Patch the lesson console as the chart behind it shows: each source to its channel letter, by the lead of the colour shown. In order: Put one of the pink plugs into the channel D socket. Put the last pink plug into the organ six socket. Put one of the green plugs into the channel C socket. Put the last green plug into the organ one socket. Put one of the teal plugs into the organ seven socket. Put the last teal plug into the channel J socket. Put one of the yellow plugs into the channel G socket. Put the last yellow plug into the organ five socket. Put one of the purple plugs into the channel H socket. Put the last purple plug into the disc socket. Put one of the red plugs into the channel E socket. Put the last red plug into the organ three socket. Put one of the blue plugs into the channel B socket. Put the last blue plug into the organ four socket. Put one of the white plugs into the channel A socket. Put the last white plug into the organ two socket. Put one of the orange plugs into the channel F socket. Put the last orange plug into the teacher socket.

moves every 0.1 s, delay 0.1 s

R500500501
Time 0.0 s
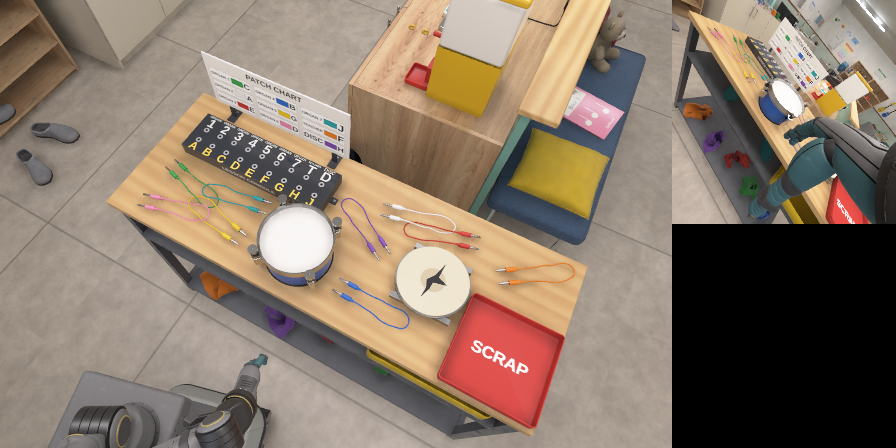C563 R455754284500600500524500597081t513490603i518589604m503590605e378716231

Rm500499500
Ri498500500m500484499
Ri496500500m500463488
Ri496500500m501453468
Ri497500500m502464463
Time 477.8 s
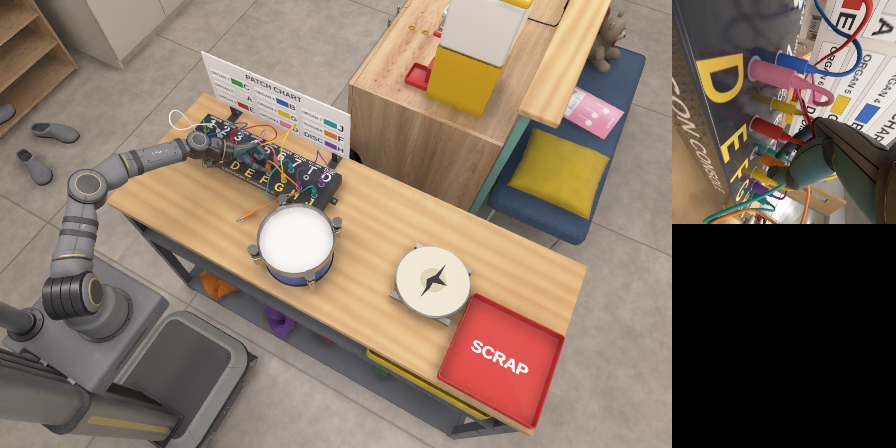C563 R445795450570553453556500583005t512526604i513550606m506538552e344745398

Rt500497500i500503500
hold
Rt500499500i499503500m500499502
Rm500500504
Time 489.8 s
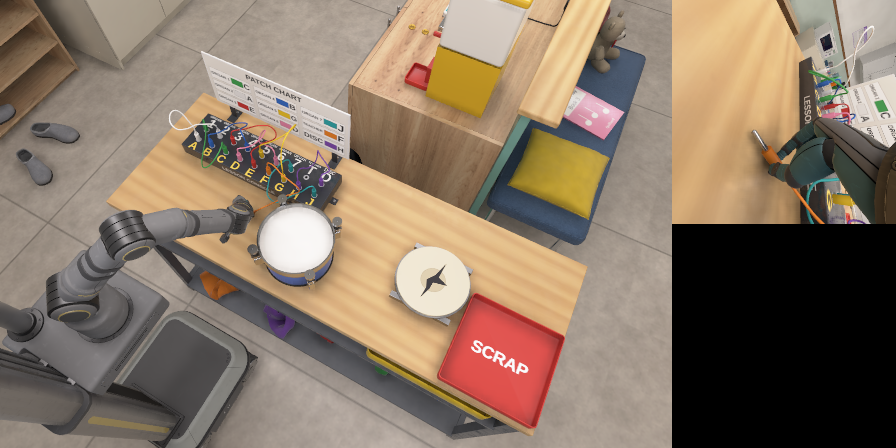C563 R433811418530594516454500589000t513530604i513550605m505536556e392711351

R485478504499501502500m500501498
R473483506498502504500e478484504
R461490509497502505500
R451499511497503507500
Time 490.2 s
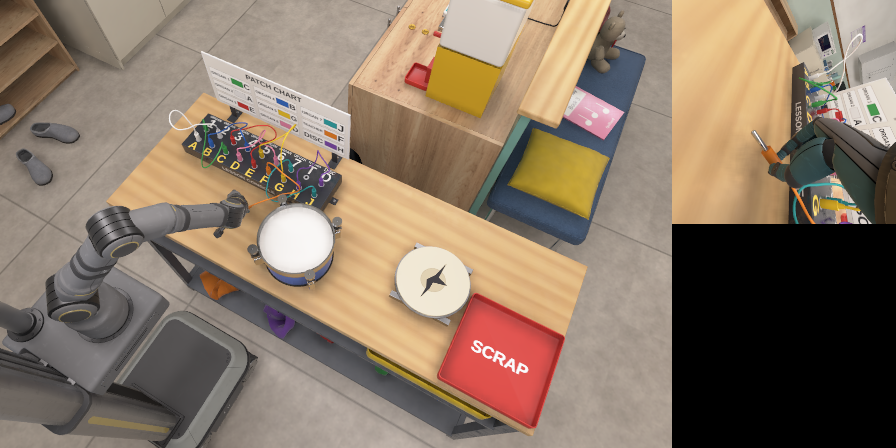C563 R429805419529595515455500589001t513530604i513550605m505537554e387706351

R447506512496504507500
R451513511497504507500
R459517509497503506500
R472519506
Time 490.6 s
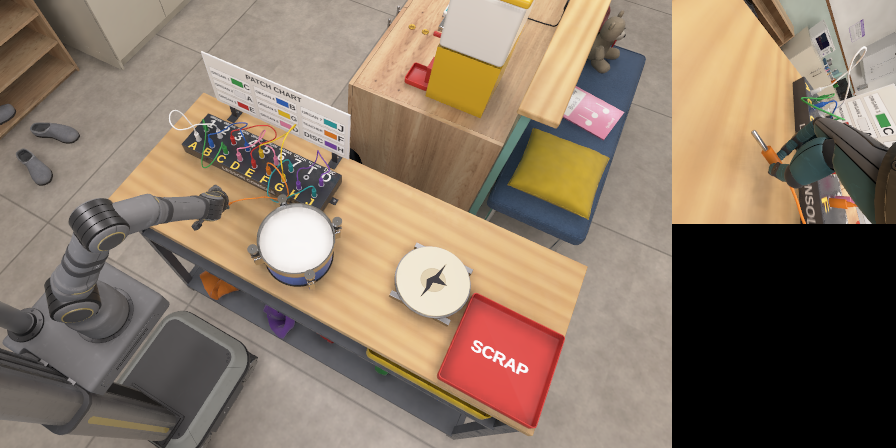C563 R413805422523597510459500591001t513530604i513550605m505538553e381703353

R483519504
R492514502
R497507501500500501500
R500502500
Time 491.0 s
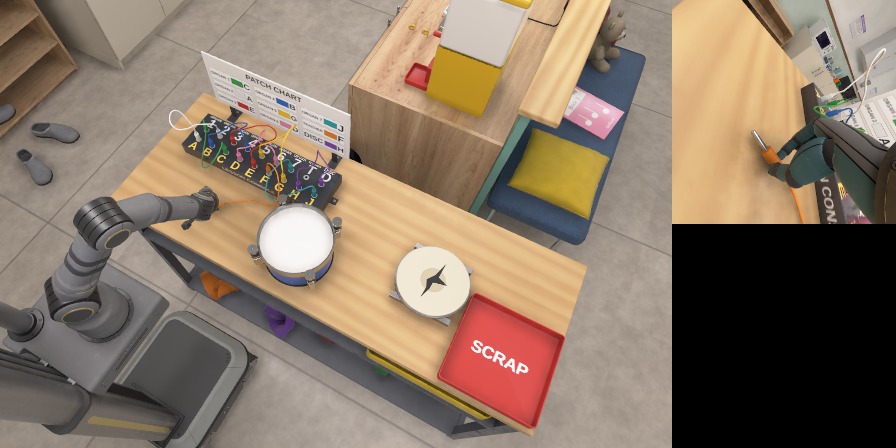C563 R405812424519598508460500592001t513530604i513550605m505538553e383705354

hold
hold
Rt502519492i503482492
Rt501507498i501494498
